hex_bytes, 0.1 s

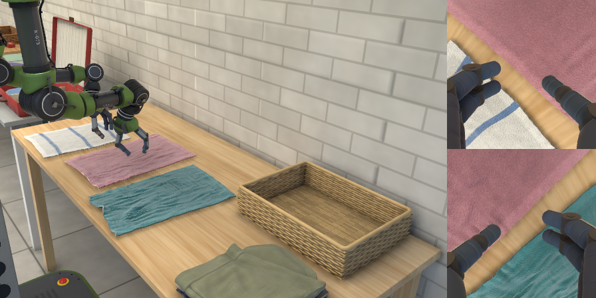R -314 677 1504, 23 96 18, 97 -25 8, 45, tips 0 -32 145, 12 30 146, -12 30 147. L -474 677 1690, 23 96 17, -22 23 -95, 44, tips 0 31 145, 12 -30 147, -12 -30 147. Base. Camera 777, 1 41 91, 100 -2 0

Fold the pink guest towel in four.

81582485D8487F9740A4E80080080080080080080080080080E7DE8577AA7DD898A51800800800800800800800800800800800800
